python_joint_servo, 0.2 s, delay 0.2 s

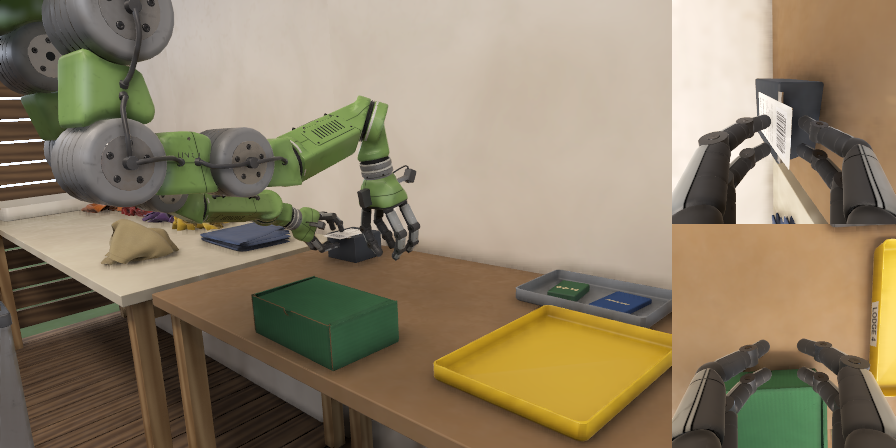R joints -7 -8 80 33 36 -114 136, 583 -146 152, 20 -1 -98, -3 -100 0, 30, tips 18 -23 146, 18 23 147, -18 23 146, -18 -23 147. L joints 10 18 27 34 28 -22 -20, 788 294 78, 88 3 -47, -47 -2 -88, 30, tips 18 23 147, 18 -23 147, -18 -23 146, -18 23 146. Torso joints 754. Base. Camera -134 -853 406, 62 76 -20, 76 -64 -7
right.servo_j([-0.118, -0.145, 1.405, 0.569, 0.623, -1.986, 2.369])
right.gripper.move(0.030)
right.move_thumb(0.018, -0.023, 0.146)
right.move_index(0.018, 0.023, 0.147)
right.move_middle(-0.018, 0.023, 0.146)
right.move_ring(-0.018, -0.023, 0.147)
left.servo_j([0.179, 0.319, 0.474, 0.598, 0.486, -0.381, -0.340])
left.gripper.move(0.030)
left.move_thumb(0.018, 0.023, 0.147)
left.move_index(0.018, -0.023, 0.147)
left.move_middle(-0.018, -0.023, 0.146)
left.move_ring(-0.018, 0.023, 0.146)
torso.move(0.754)
base.move(0.000, 0.000, 0.000)

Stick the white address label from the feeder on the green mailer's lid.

right.servo_j([-0.118, -0.144, 1.404, 0.568, 0.623, -1.986, 2.369])
right.gripper.move(0.029)
right.move_thumb(0.018, -0.022, 0.146)
right.move_ring(-0.018, -0.024, 0.147)
left.servo_j([0.179, 0.310, 0.482, 0.602, 0.483, -0.386, -0.335])
